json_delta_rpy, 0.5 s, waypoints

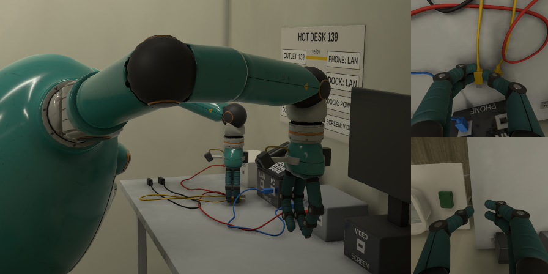R 416 -418 154, -1 0 -100, -2 100 0, 19, tips 0 -18 145, 12 17 147, -12 17 147. L 527 261 18, 0 1 -100, 37 93 1, 8, tips 0 12 144, 12 -12 146, -12 -14 146. Base. Camera -21 -1316 471, 28 95 -17, 96 -28 0

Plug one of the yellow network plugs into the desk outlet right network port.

{"right": {"position": {"x": -0.2, "y": -0.1, "z": 0.2}, "thumb": {"thumb_x": 0.0, "thumb_y": -0.4, "thumb_z": 0.1}, "index": {"index_x": 0.0, "index_y": 0.2, "index_z": 0.4}, "middle": {"middle_x": 0.0, "middle_y": 0.4, "middle_z": 0.1}}, "left": {"position": {"x": 0.2, "y": 0.0, "z": 45.5}, "rotation": {"roll": 0.0, "pitch": -0.1, "yaw": 0.0}, "grip": 0.00, "thumb": {"thumb_x": 0.0, "thumb_y": -21.7, "thumb_z": -11.6}, "index": {"index_x": 0.0, "index_y": 15.8, "index_z": -7.3}, "middle": {"middle_x": 0.0, "middle_y": 17.0, "middle_z": -7.3}}, "base": {"forward": 0.1, "left": 0.0, "turn_left": 0.0}}
